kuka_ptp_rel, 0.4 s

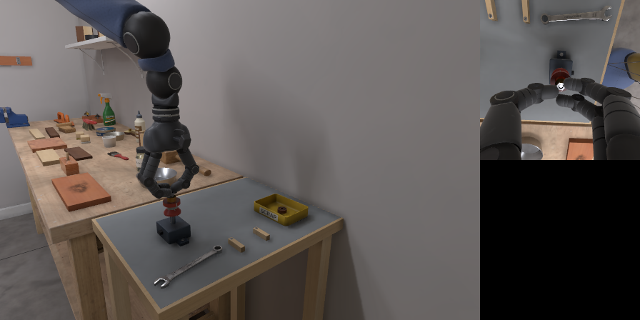R joints 130 -12 116 125 55 23 13, 542 -531 113, -1 0 -100, -83 56 1, 0, tips 0 -14 159, 15 15 160, -15 4 157. Torso joints 613. Base. Camera -61 -886 405, 92 27 -29, 29 -96 1

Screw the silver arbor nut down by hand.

PTP_REL {A1 2.20, A2 1.39, A3 2.65, A4 -0.41, A5 -3.59, A6 0.77, A7 41.43}
GRIP(0.3)
